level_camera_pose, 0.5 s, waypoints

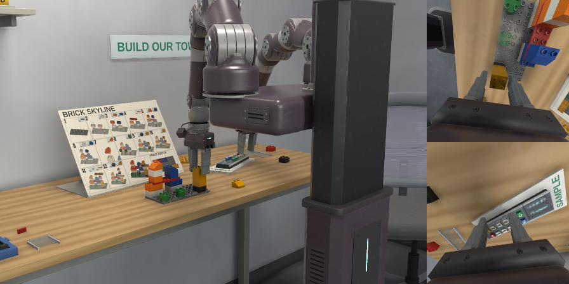R 126 415 1982, -12 98 13, -74 0 -67, 47. L -47 401 1605, 0 100 0, -69 0 73, 46. Base. Camera 1261, 0 19 98, 100 1 0
R531604745488598513426500433047 L488600651500600500431500573046 B500500500

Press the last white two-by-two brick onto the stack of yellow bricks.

R531600745 L487594652500600500428500569046
